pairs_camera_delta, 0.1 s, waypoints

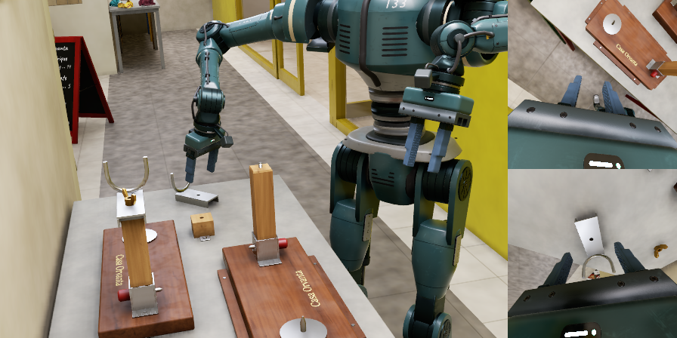R -142 9 1659, -16 86 48, -57 31 -76, 78. L 286 -11 1061, -21 97 12, -63 -23 74, 40. Base. Camera 1477, -6 -94 -34

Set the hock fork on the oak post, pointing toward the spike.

R: position x=-2 y=+7 z=+5 rotation rx=-0.1 ry=-0.8 rz=-0.4 grip=-10 | base forward=+0 left=+0 turn_left=+0.0
